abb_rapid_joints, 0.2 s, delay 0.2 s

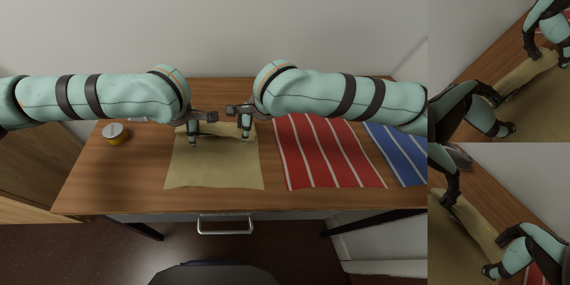R joints 91 56 -66 117 96 -100 115, 513 -82 164, -17 11 -98, 98 0 -17, 45, tips 13 11 105, 18 68 105, 4 68 105. L joints 96 52 -69 118 97 -102 122, 495 51 167, -17 -10 -98, -99 0 17, 44, tips 13 -11 104, 18 -67 105, 3 -68 105. Torso joints 147. Base. Head 0 39. Camera 211 0 525, 59 0 -81, 0 -100 0
T_ROB_R: MoveAbsJ [91.1,56.1,-65.6,117.2,95.6,-99.9,115.1], vmax, fine, tool0;
T_ROB_R: g_MoveTo 44.7;
T_ROB_R: Set_thumb [12.6,10.8,104.6];
T_ROB_R: Set_index [17.7,68.2,105.0];
T_ROB_R: Set_middle [3.6,68.0,105.2];
T_ROB_L: MoveAbsJ [95.7,51.9,-69.3,118.4,96.8,-101.9,122.4], vmax, fine, tool0;
T_ROB_L: g_MoveTo 43.9;
T_ROB_L: Set_thumb [12.7,-11.0,104.2];
T_ROB_L: Set_index [17.7,-67.2,105.3];
T_ROB_L: Set_middle [3.5,-67.8,104.7];
Set_torso [147.2];
Set_base [0.0,0.0,0.0];
Set_head [-0.1,39.0];

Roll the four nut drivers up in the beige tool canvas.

T_ROB_R: MoveAbsJ [89.8,57.0,-63.6,115.8,94.9,-97.1,112.4], vmax, fine, tool0;
T_ROB_R: g_MoveTo 51.2;
T_ROB_R: Set_thumb [12.6,8.0,104.6];
T_ROB_R: Set_index [17.7,71.6,105.0];
T_ROB_R: Set_middle [3.6,70.8,105.2];
T_ROB_L: MoveAbsJ [94.6,50.3,-67.9,112.8,95.5,-99.3,117.4], vmax, fine, tool0;
T_ROB_L: Set_thumb [12.8,-10.8,104.2];
T_ROB_L: Set_index [17.7,-67.3,105.4];
T_ROB_L: Set_middle [3.5,-67.7,104.7];
Set_base [-0.1,0.0,0.0];
